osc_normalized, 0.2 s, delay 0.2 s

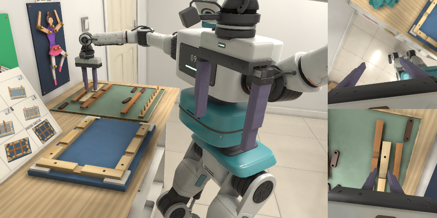R 337 -690 58, 0 1 -100, 79 -61 -1, 39. L 301 322 313, 0 0 -100, 0 -100 0, 128. Base. Camera 602 649 537, -43 -80 -41, -89 46 3

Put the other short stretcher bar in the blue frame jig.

[0.004, -0.003, 0.002, 0.007, 0.001, -0.004, 0.39, 0.000, 0.000, 0.000, 0.000, 0.000, 0.000, -1.00, 0.000, 0.000, 0.000]
